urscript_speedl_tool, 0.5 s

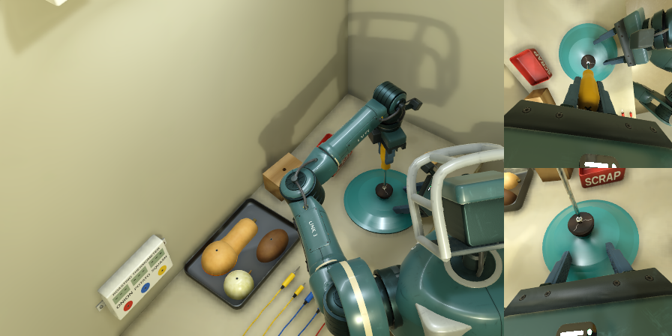R 241 1514 1042, -66 66 37, 49 1 87, 64. L 190 1345 1068, 0 100 0, 32 0 -95, 27. Base. Camera 1552, -9 78 61, 99 11 0

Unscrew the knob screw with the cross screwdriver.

speedl(in_tool([0.000, 0.000, 0.000, 0.00, 0.00, 0.00]), a=5) # right
rq_move(105) # right
speedl(in_tool([0.004, -0.005, -0.002, -0.01, -0.01, 2.08]), a=5) # left
rq_move(255) # left
set_base([0.000, 0.000, 0.000])
